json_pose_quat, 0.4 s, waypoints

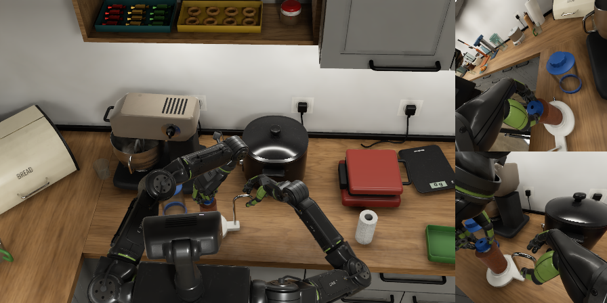R 520 -112 174, -8 64 -76, 99 13 0, 41, tips 15 19 125, 23 75 126, 6 75 125, -10 40 66, -21 39 60. L 504 25 192, 0 1 -100, 51 -86 -1, 26, tips 15 -26 124, 23 -65 125, 6 -68 126, -10 -43 56, -22 -42 51. Camera -603 -194 1637, 67 9 -74, 8 -100 -4
{"right": {"position": [0.520, -0.112, 0.174], "rotation": [0.258, -0.618, -0.707, -0.227], "gripper": 0.041, "thumb": [0.015, 0.019, 0.125], "index": [0.023, 0.075, 0.126], "middle": [0.006, 0.075, 0.125], "ring": [-0.010, 0.040, 0.066], "little": [-0.021, 0.039, 0.060]}, "left": {"position": [0.504, 0.025, 0.192], "rotation": [0.004, -0.965, -0.263, 0.000], "gripper": 0.026, "thumb": [0.015, -0.026, 0.124], "index": [0.023, -0.065, 0.125], "middle": [0.006, -0.068, 0.126], "ring": [-0.010, -0.043, 0.056], "little": [-0.022, -0.042, 0.051]}}

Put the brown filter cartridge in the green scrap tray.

{"right": {"position": [0.520, -0.107, 0.204], "rotation": [0.250, -0.590, -0.739, -0.207], "gripper": 0.080, "thumb": [0.015, -0.001, 0.125], "index": [0.023, 0.094, 0.126], "middle": [0.006, 0.094, 0.125]}, "left": {"position": [0.504, 0.025, 0.232], "rotation": [0.005, -0.995, -0.099, 0.000], "gripper": 0.012, "thumb": [0.016, -0.038, 0.121], "index": [0.023, -0.060, 0.124], "middle": [0.006, -0.059, 0.122], "little": [-0.021, -0.041, 0.052]}}
